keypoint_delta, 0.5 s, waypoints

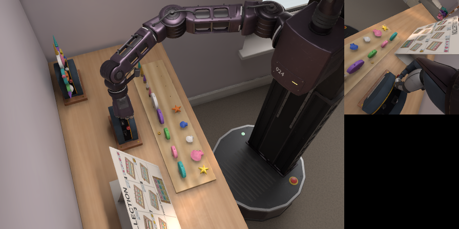R -157 1031 668, -9 95 31, 33 32 -89, 2, tips 13 30 105, 14 51 105, 6 38 53, -8 35 48, -18 34 44. Base. Camera 1215, 0 84 54, 100 0 0

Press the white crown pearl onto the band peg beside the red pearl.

R491506494495496505491495513t501511496i501490497m500500500r500500500l500500500 B500500500
